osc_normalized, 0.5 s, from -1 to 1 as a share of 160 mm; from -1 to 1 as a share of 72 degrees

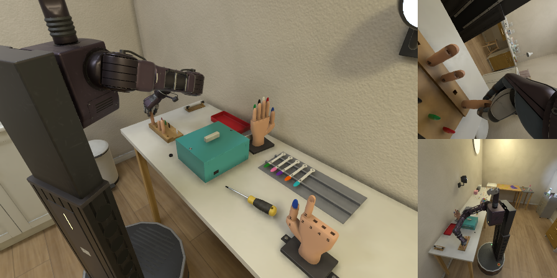R 427 95 83, 17 37 -91, -91 42 0, 7, tips 12 24 105, 13 51 106, 6 36 62, -8 34 56, -18 32 50. Base. Camera -392 -681 644, 73 40 -56, 46 -89 -4

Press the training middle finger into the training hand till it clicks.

[-0.008, -0.026, 0.190, 0.000, 0.001, -0.014, 1.00, 0.004, 0.036, -0.012, 0.004, -0.027, -0.015, 0.000, 0.001, -0.030, 0.001, 0.001, -0.018, 0.002, 0.002, -0.016, 0.000, 0.000, 0.000]
